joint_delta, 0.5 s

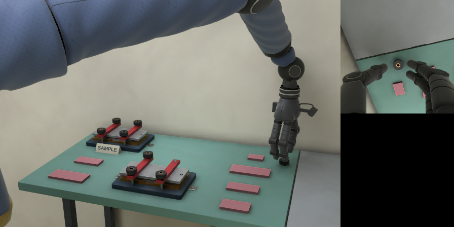R joints 103 12 -137 57 -57 33 -52, 1012 -197 848, -1 0 -100, -98 -21 1, 48, tips 0 -36 177, 15 34 178, -15 35 178. Torso joints 665. Base. Camera -56 -875 1376, 62 72 -31, 75 -66 -2

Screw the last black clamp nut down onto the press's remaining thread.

R492504517496487483474499t500500499i500500500m500500500 B500500500
